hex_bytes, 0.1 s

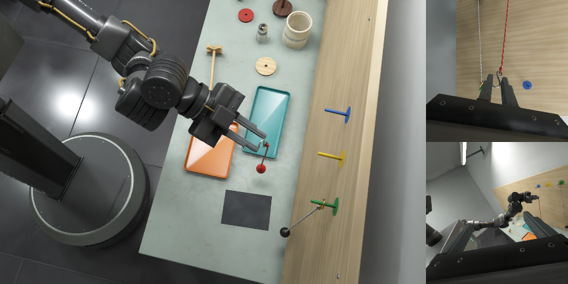R -434 492 70, 64 7 77, 72 29 -63, 110. L 64 710 252, 79 51 -35, 53 -27 80, 19. Camera 2000, -2 94 33, 100 3 0

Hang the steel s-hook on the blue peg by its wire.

8008008008008008000007B58C685A7D87FA6C6FFF
